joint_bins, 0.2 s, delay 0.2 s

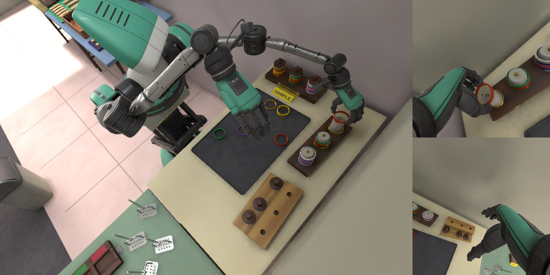R joints 133 6 -76 52 -106 102 -128, 586 -17 472, 0 0 -100, 99 -17 0, 96, tips 15 -12 123, 21 106 124, 4 106 125, -13 107 122, -28 104 102. L joints 98 40 -82 42 92 -56 -12, 732 368 127, 1 -1 -100, -98 20 -1, 53, tips 16 -11 124, 21 -79 125, 4 -79 126, -12 -73 122, -28 -76 109. Torso joints 202. Base. Camera 816 -288 985, -46 26 -85, 73 66 -20

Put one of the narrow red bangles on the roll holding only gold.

128 128 128 128 128 128 128 255 128 128 128 128 128 128 128 128 128 128 128 128 128 128 128 122 126 121 125 134 139 125 101 128 128 128 128 128 128 128 128 128 128 128 128 128 128 128 128 128 128 128
